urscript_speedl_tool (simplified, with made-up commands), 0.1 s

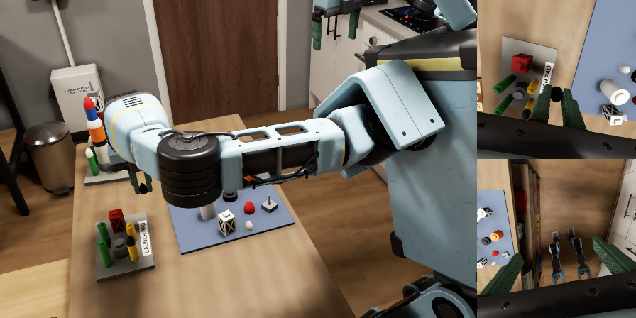R 229 425 1106, 0 100 0, 85 0 52, 110. L -263 636 789, -1 100 -1, 96 1 27, 18. Base. Camera 768, -3 58 81, 100 6 0

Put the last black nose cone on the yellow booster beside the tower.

right: speedl(in_tool([0.000, 0.000, 0.000, 0.00, 0.00, 0.00]), a=5)
right: rq_move(0)
left: speedl(in_tool([-0.117, -0.136, 0.062, 0.00, 0.00, 0.00]), a=5)
left: rq_move(255)
set_base([0.000, 0.000, 0.00])
